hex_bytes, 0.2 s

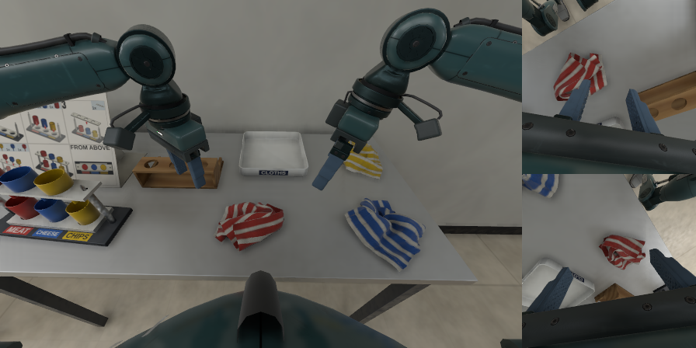R 131 247 288, -26 97 0, -48 -13 -87, 110. L -143 270 288, 0 100 0, -77 0 64, 52. Base. Head 0 43. Camera 478, 0 68 73, 100 0 0

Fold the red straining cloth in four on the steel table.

7CF7F185281682881607A800800800800800800875800800800800800
